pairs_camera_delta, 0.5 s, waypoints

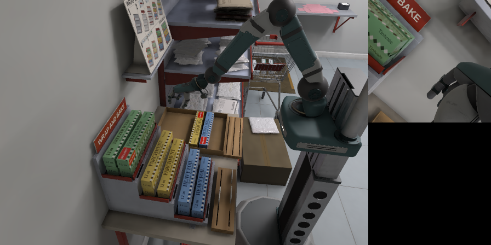R -35 -91 1232, -25 70 66, -94 -33 -1, 34, tips 16 13 124, 15 80 126, 6 44 74. Base. Camera 1845, -1 -78 -62

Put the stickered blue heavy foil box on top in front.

position x=+132 y=+31 z=+157 rotation rx=+9.6 ry=+10.1 rz=-9.7 grip=+1 thumb thumb_x=+1 thumb_y=+0 thumb_z=+0 index index_x=+0 index_y=+0 index_z=+0 middle middle_x=+0 middle_y=+0 middle_z=-1 | base forward=+0 left=+0 turn_left=+0.0
